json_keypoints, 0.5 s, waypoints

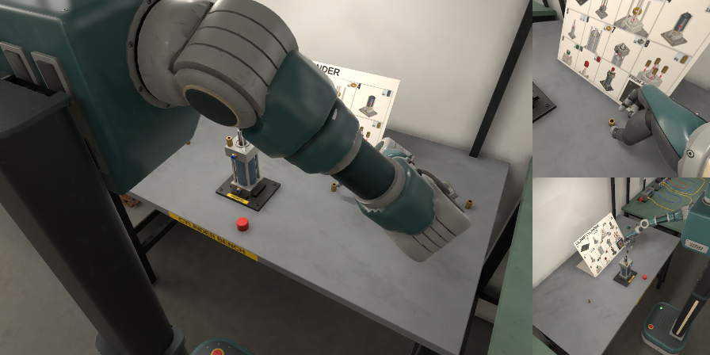R 526 -124 57, -15 44 -89, 95 32 0, 20, tips 15 22 124, 15 71 126, 6 43 75, -10 40 66, -21 39 60. Base. Camera -219 -387 771, 61 42 -67, 52 -85 -6
{"arm": {"points": [544.0, -177.5, 162.8, 507.5, -130.8, 56.6, 545.3, -118.1, 56.6], "thumb": [14.9, 22.3, 124.3], "index": [14.8, 71.2, 125.7], "middle": [6.3, 43.1, 74.5], "ring": [-9.9, 40.1, 66.0], "little": [-21.1, 38.7, 59.9]}, "base": [0.0, 0.0, 0.000]}

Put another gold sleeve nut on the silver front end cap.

{"arm": {"points": [543.8, -164.0, 127.1, 505.1, -119.4, 20.8, 542.2, -104.9, 20.8], "thumb": [15.0, 22.1, 124.3], "index": [14.6, 71.2, 125.7], "middle": [6.3, 43.2, 74.7], "ring": [-9.9, 40.1, 65.8], "little": [-20.9, 38.6, 59.9]}, "base": [-0.1, 0.1, 0.000]}
